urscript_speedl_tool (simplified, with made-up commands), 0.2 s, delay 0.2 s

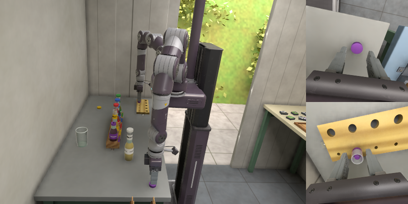R -59 692 1687, 1 100 -2, 7 -2 -100, 43. L 57 696 784, 1 100 0, 6 0 -100, 49. Base. Camera 744, 3 39 92, 100 -8 0

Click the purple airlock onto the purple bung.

right: speedl(in_tool([0.000, 0.000, 0.000, 0.00, 0.00, 0.00]), a=5)
right: rq_move(139)
left: speedl(in_tool([0.001, 0.002, 0.001, 0.00, 0.00, 0.00]), a=5)
left: rq_move(121)
set_base([0.000, 0.000, 0.00])
